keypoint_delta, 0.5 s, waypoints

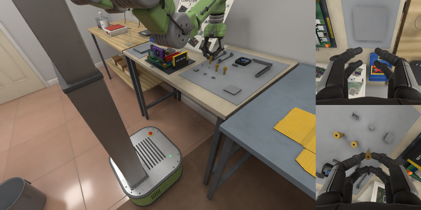R 231 324 700, 0 100 0, -92 0 40, 9, tips 19 -12 146, 18 13 146, -18 6 143, -18 -5 143. L -90 241 1113, 0 100 0, -56 0 83, 28, tips 18 22 146, 18 -22 147, -18 -23 147, -18 22 146. Base. Camera 1193, -9 66 74, 99 13 0

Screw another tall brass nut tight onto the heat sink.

R487444514492500518508500483t500513495i500481492m500488494r500512494 L500500500502500496497500504i500501500m500500500r500500500 B500500500
